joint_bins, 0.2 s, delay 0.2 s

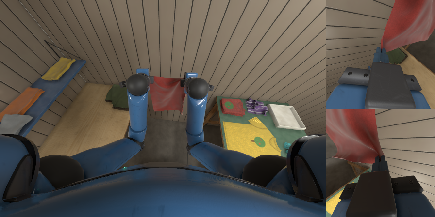R joints -17 19 139 -14 -104 -84, 554 -127 541, 82 0 -58, 58 0 82, 4. L joints -24 23 138 -20 -107 -82, 553 88 564, 82 0 -57, -57 0 -82, 3. Torso joints 837. Base. Head 0 58. Camera 100 0 968, 53 0 -85, 0 -100 0

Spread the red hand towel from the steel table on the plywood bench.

129 128 127 129 129 128 6 128 128 127 128 129 128 2 128 137 126 129 128 128
